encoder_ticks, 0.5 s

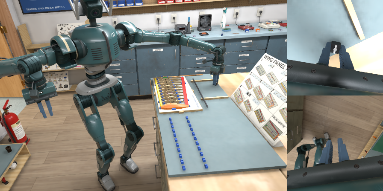R joints 68 92 -56 114 -84 100 32, 340 -442 195, 1 0 -100, -16 -99 -1, 14. L joints 77 54 -85 45 -91 80 -3, 532 537 36, 1 0 -100, -11 99 0, 22. Torso joints 421. Base. Camera 1118 -589 637, -66 56 -49, 67 74 -6
2825,3098,1411,3350,1090,3186,2416,14,2924,2664,1081,2558,1010,2963,2014,22,421,0,0,2048

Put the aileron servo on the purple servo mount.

2825,3098,1411,3350,1090,3186,2416,14,2958,2692,1083,2618,1001,3001,2036,0,421,0,0,2048
